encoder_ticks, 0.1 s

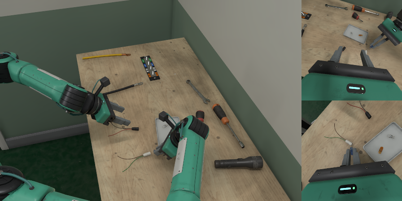R joints 68 76 -73 94 -62 78 -81, 535 -423 44, -3 57 -82, 100 6 1, 9. L joints 82 -5 -84 95 -140 74 63, 546 -272 138, 58 -46 -67, -63 -77 -1, 60. Torso joints 578. Camera -75 -743 944, 63 36 -69, 49 -87 -1
2821,2908,1213,3120,1344,2933,1128,9,2981,1987,1092,3127,459,2889,2769,60,578

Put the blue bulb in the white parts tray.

2850,2840,1230,3031,1340,2983,1130,0,2980,1987,1092,3126,460,2888,2768,60,579
